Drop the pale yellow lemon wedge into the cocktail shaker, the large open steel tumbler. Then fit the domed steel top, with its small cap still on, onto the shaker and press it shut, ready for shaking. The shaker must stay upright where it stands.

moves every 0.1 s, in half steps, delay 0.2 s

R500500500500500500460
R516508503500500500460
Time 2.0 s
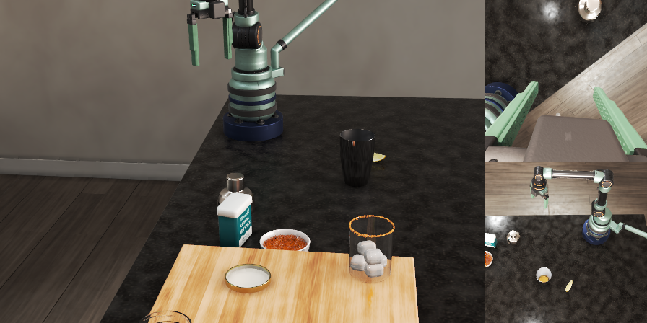C523 R479618681500600499419500442080

R539520510500498500460
R562530516500494500485
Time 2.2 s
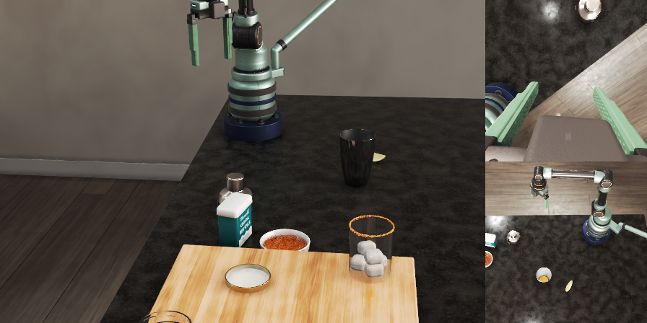C523 R480619682500600499419500442050

R580540519500494500500
R588544521500494500500
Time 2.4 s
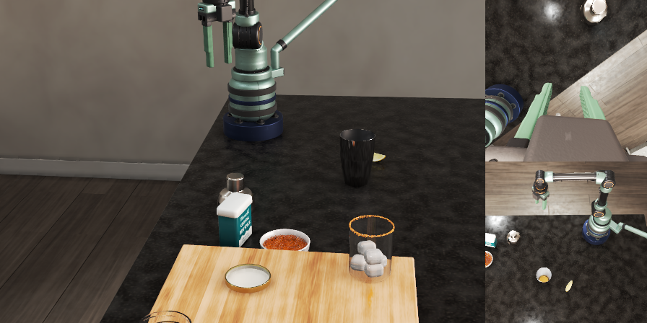C523 R487622683500600499420499440040

R592544522500494500500
R590544521500494500500
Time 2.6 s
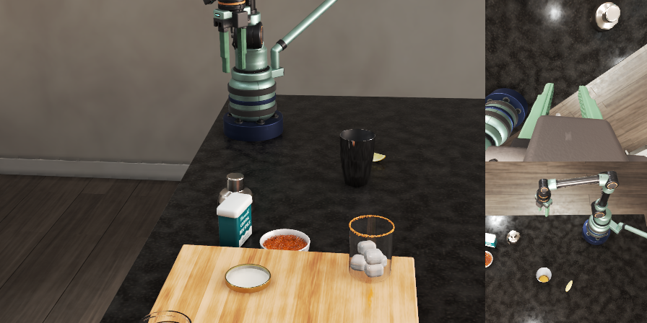C523 R497627686500600499421499438035

R592546522502494500500
R590544521502494500500
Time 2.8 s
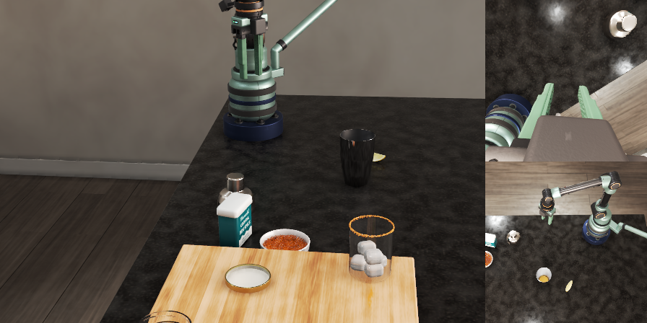C523 R507632688500600499423500436035

R592546522500494500500
R588544521500494500500
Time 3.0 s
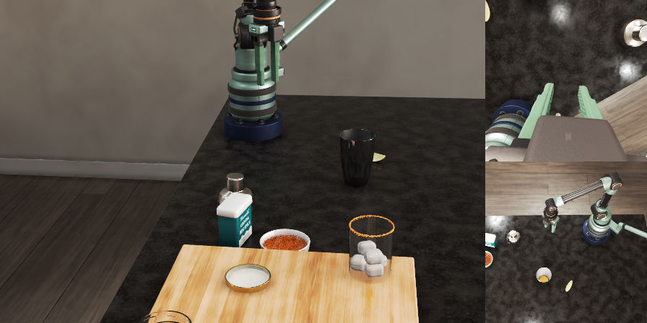C523 R520639691500600500425500434035

R590546521500494500500
R590546521500494500500
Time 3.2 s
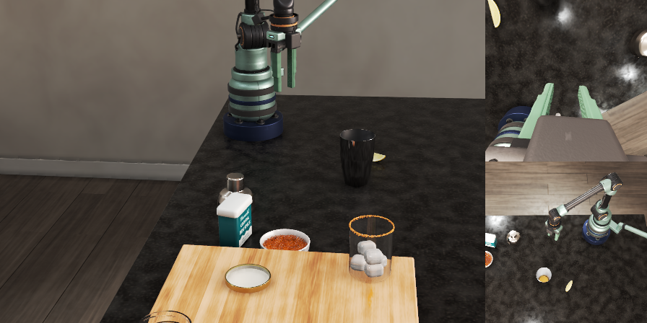C523 R527642693500600500426500433035

R592546520500494500500
R592546520498494500500
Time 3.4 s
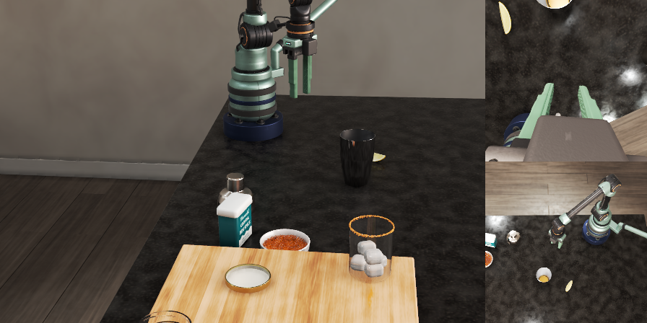C523 R537647696500600500428500431035

R590544519498494500500
R590546519500494500500
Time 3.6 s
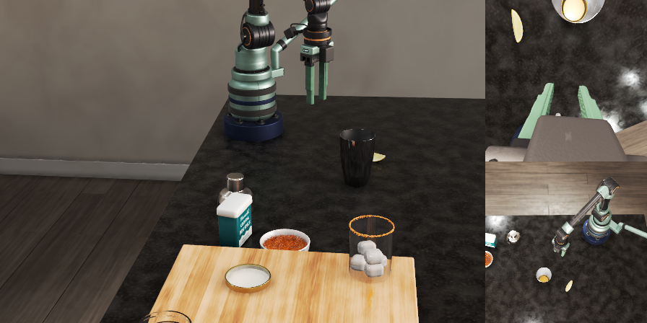C523 R547653698500600500429500429035

R588550519500494500500
R586556519498496500500
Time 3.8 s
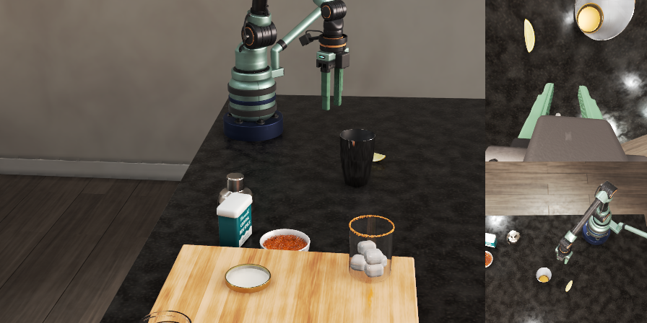C523 R557658700500600500431500428035

R582562518498494500500
R570570516498494500500
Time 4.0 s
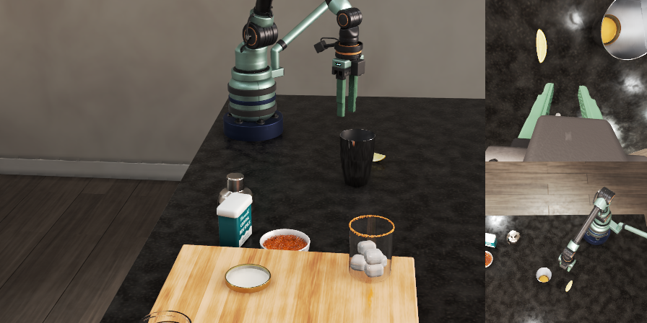C523 R566664703500600500432500427035

R557576511498494500500
R539572508
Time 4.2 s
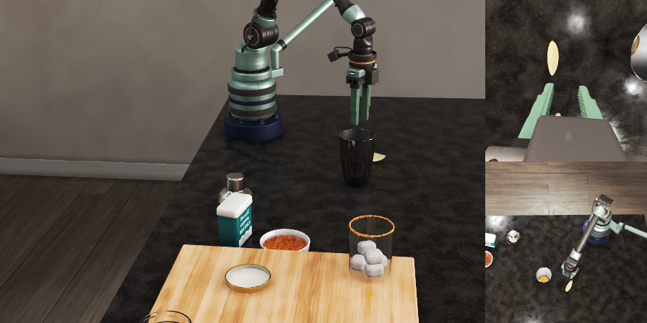C523 R574671705499600500434500425035

R522558504
R508536500
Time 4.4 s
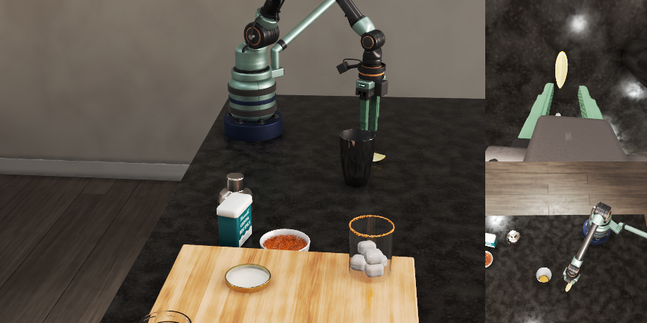C523 R579679706499600500435500424035

hold
hold
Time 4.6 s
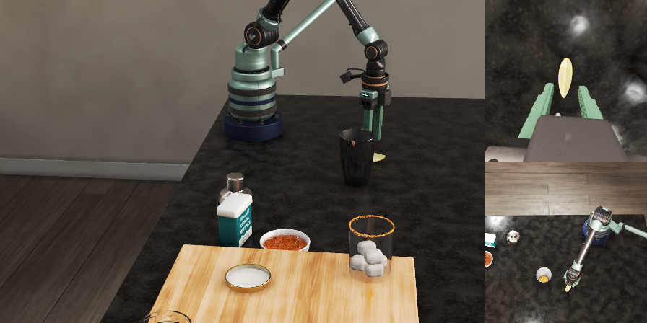C523 R580684706500600500435500424035

hold
R500504500500500500500
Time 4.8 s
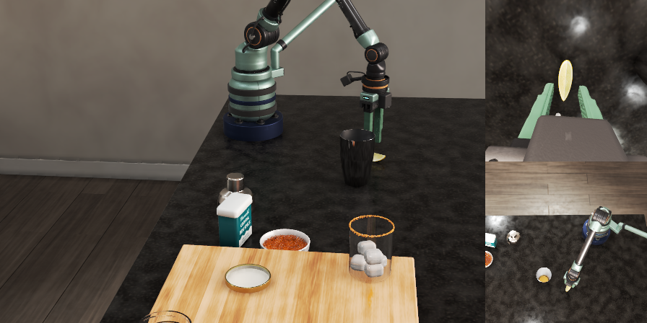C523 R580684706500600500435500424035

R502528498
R506550499500498500500
R504552499
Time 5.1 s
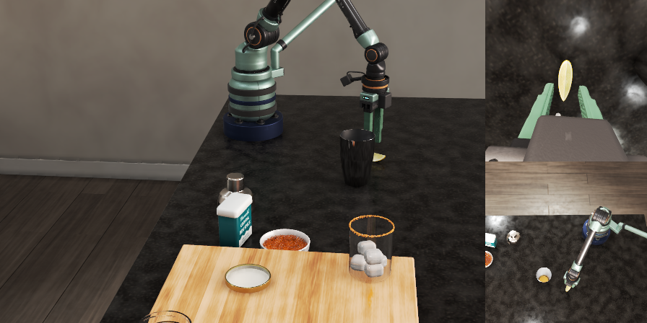C523 R580685706500600500435500424035

R502540498
R500522500
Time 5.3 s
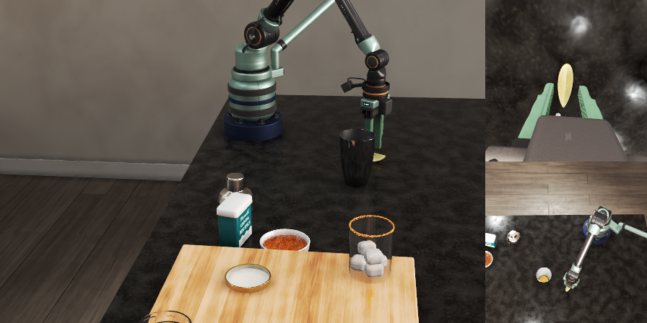C523 R581691706500600500436500423035

R500506500
hold
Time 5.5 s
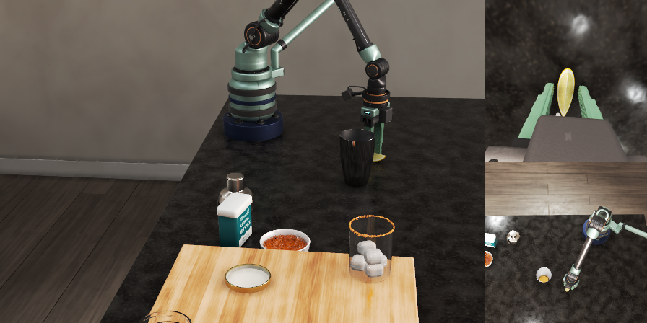C523 R581695705500600500436500423035

R500500500500500500486
hold
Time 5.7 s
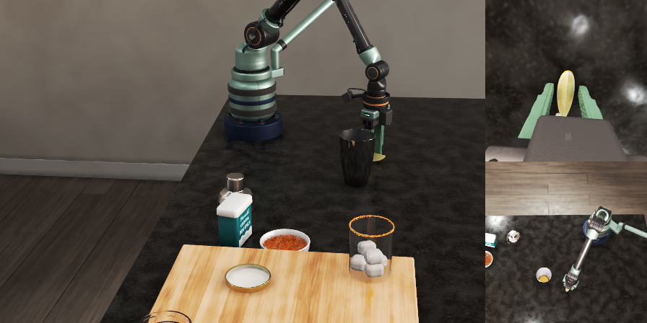C523 R581695705500600500436500423035

hold
hold
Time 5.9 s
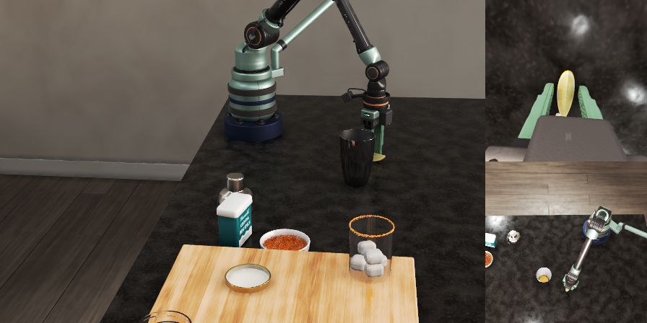C523 R581695705500600500436500423022

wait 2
R500474500
R498448498
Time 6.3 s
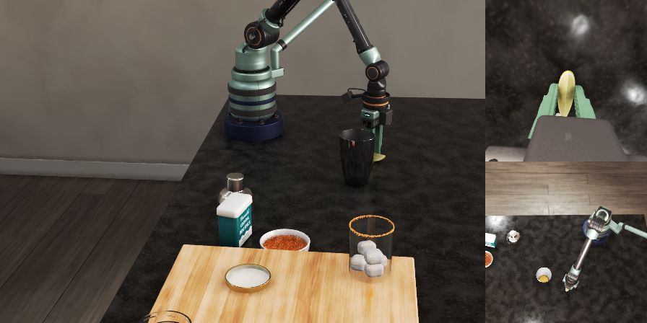C523 R581695705500600500436500423022

R496426491
R493414484
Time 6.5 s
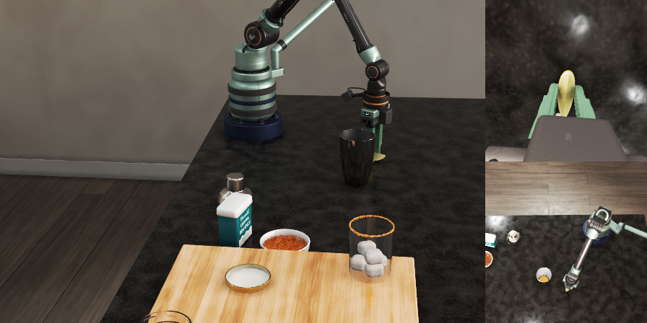C523 R581690705500600500436500423022

R488414475
R484416466
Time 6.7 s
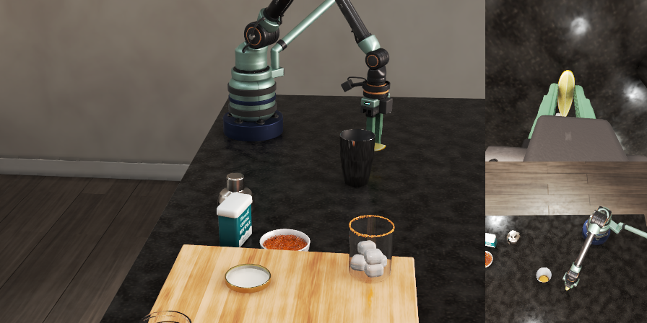C523 R580682704500600500436500423022

R478422455
R474428444
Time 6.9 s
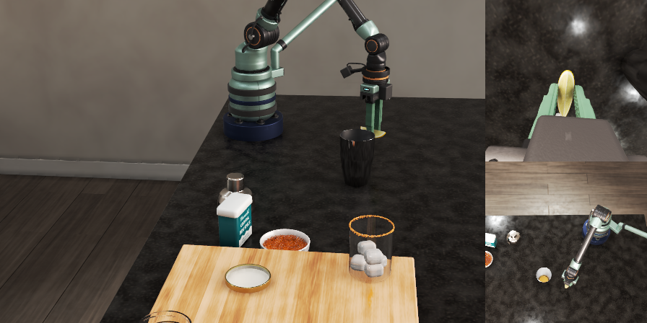C523 R579673701500600500436500423022

R470440435
R467450428
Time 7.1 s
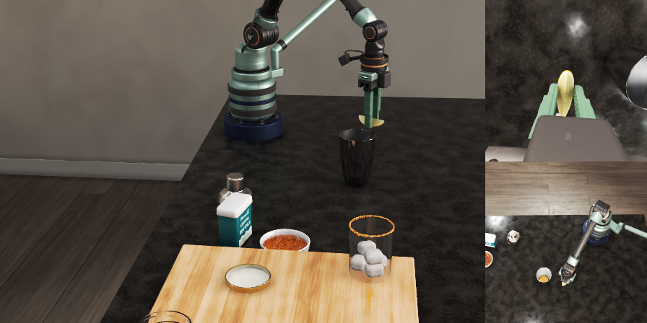C523 R576664696500600500436500423022

R465458426
R465464428
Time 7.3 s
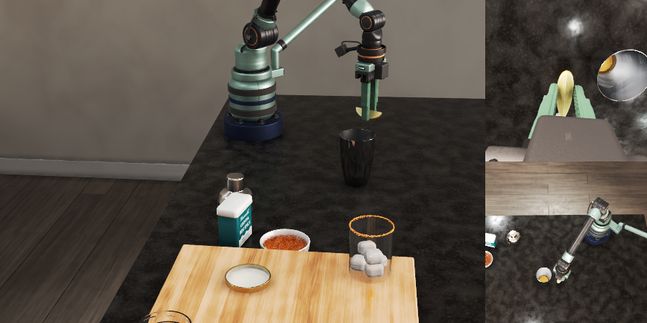C523 R573658688500600500436500423022

R471476439
R477488453
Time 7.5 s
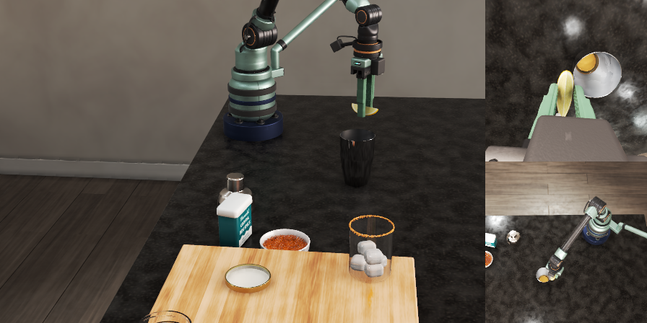C523 R569653680500600500436500423022

R488496475
R497500493
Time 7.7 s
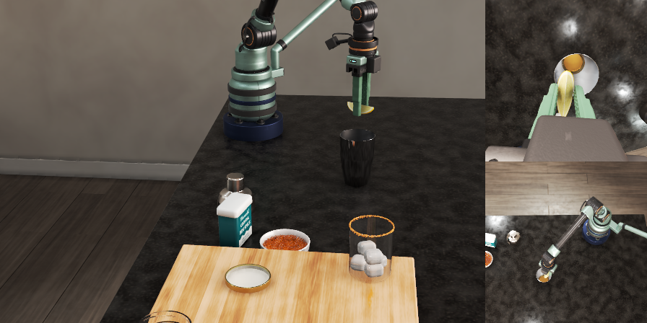C523 R566651673500600500436500423022

hold
hold
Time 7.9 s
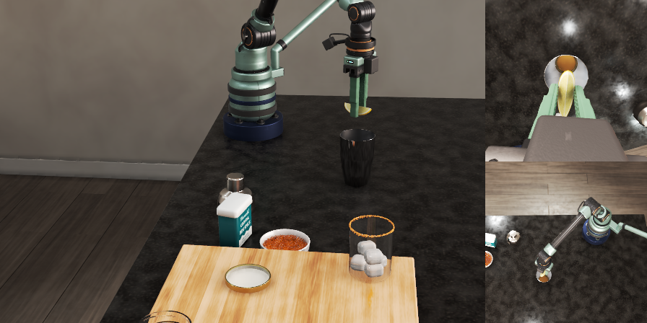C523 R565651671500600500436500423022

R502526500
R502554498
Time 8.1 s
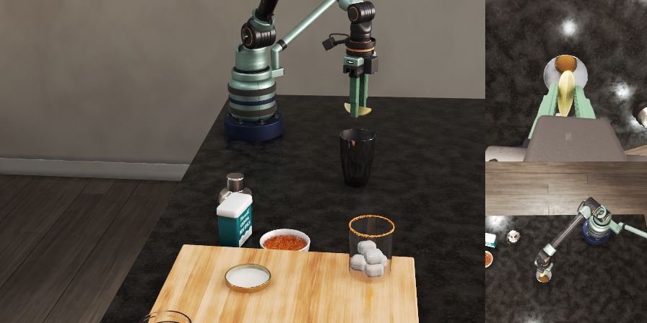C523 R565651671500600500436500423022

R502566500
R500568500
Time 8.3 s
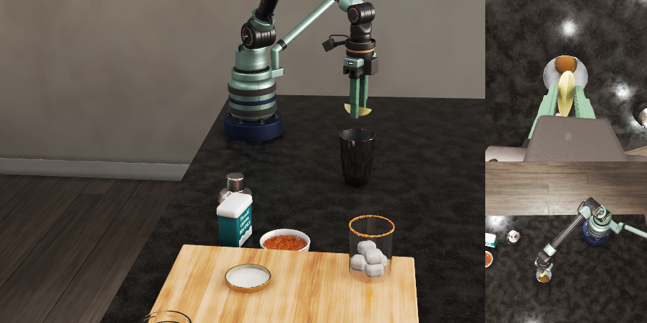C523 R565655671500600500436500423022

R500558500
R500542500500500500514
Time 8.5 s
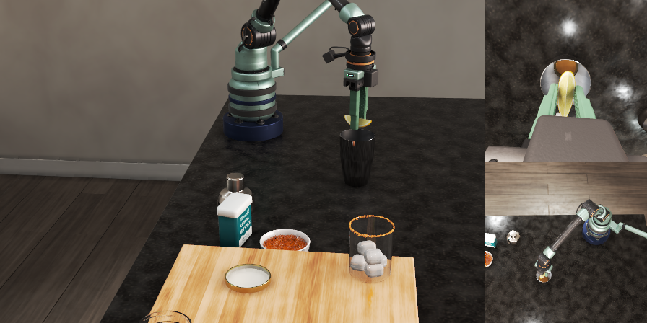C523 R565662671500600500436500423022

R500522500
hold
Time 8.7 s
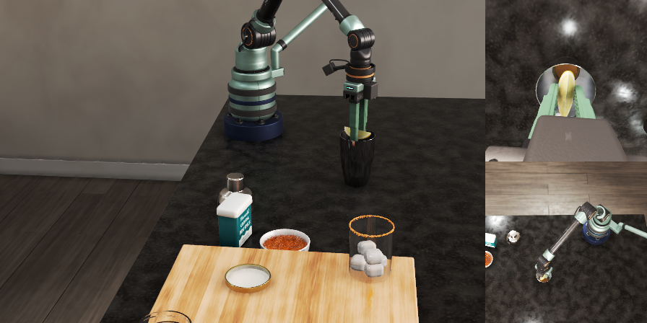C523 R565668671500600500436500423022

hold
hold
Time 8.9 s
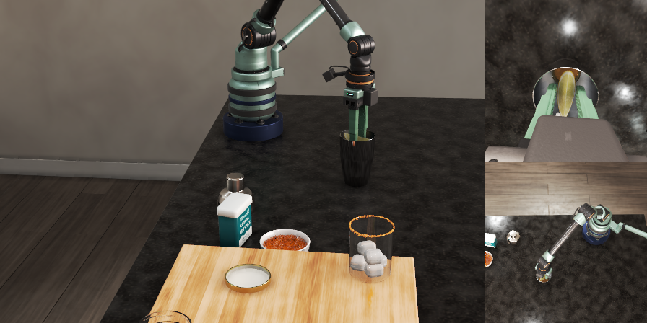C523 R565670671500600500436500423036

hold
R494472497
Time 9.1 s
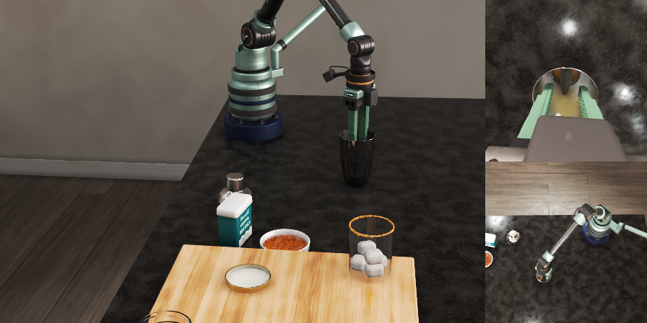C523 R565670671500600500436500423036

R483444493
R459436482
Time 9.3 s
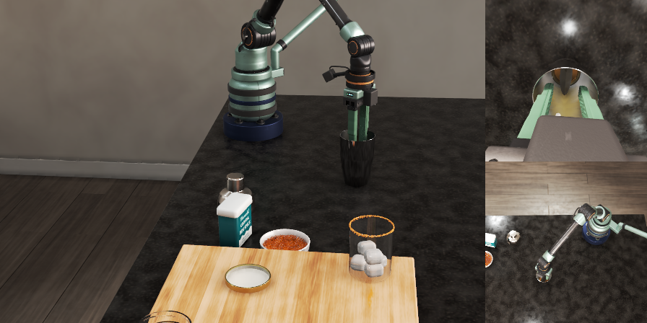C523 R564668671500600500436500423036

R436442471
R419458466
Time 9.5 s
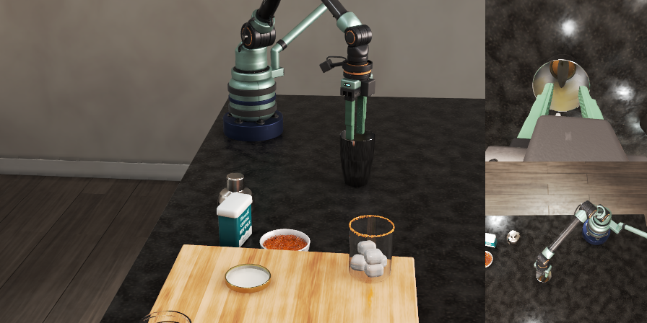C523 R560660669500600500436500423036

R408478462500500500528
R404494459
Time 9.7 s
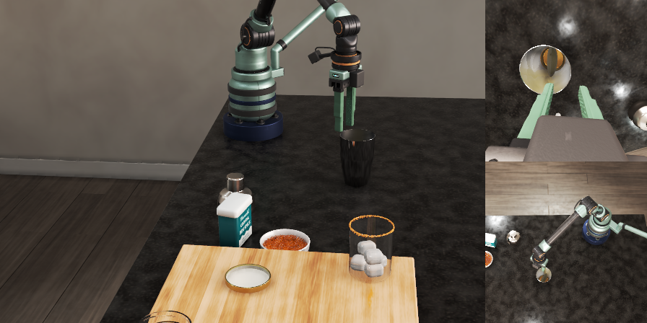C523 R551655665500600500436500423036

R402502459
R404506459
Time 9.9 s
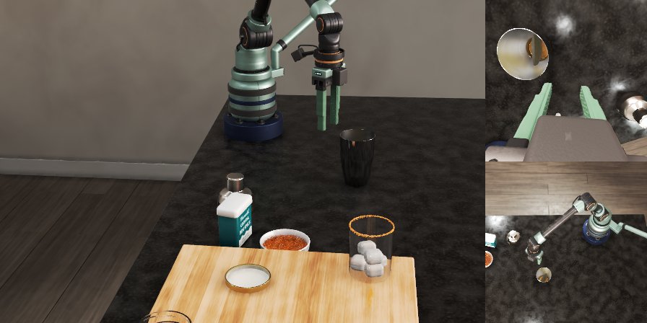C523 R540654661500600500436500423064

R404506459
R404508459
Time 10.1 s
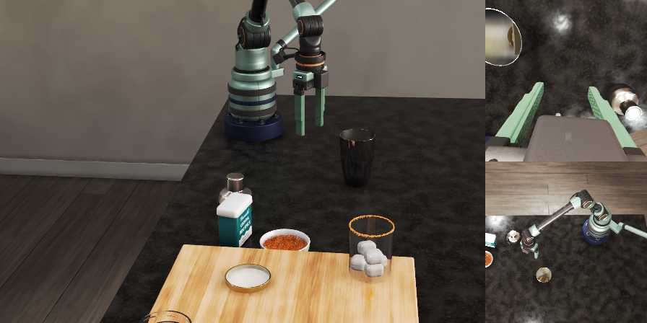C523 R530655656500600500436500423064

R404510459
R404514459
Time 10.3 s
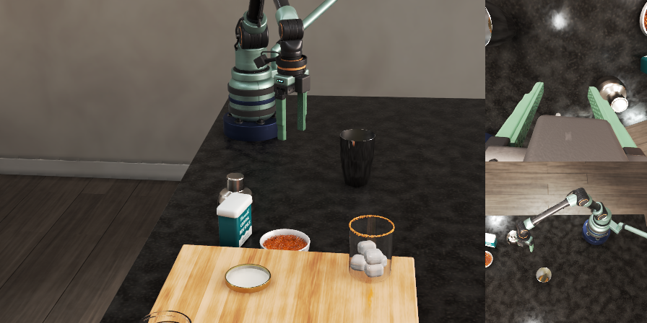C523 R519656652500600500436500423064

R408522460
R415534463
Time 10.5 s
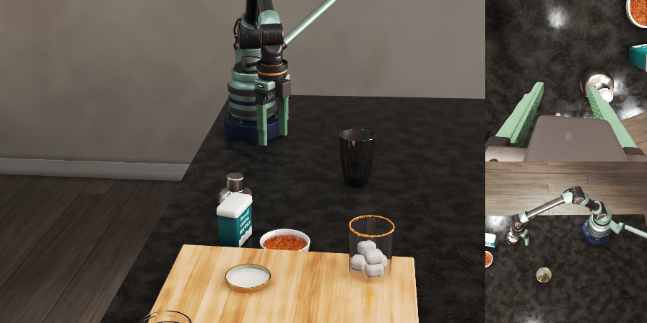C523 R508657647500600500436500423064

R425546467
R450552476
